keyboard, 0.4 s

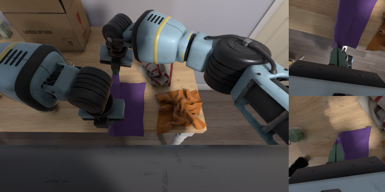R -120 449 395, -22 97 10, 98 22 2, 1. L -114 440 176, -4 100 9, 100 4 1, 2. Base. Head 0 58. Camera 1336, 0 85 53, 100 0 0

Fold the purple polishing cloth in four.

R> d25 f19 k1 j2 x1 L> d28 f21 s1 j4 z3
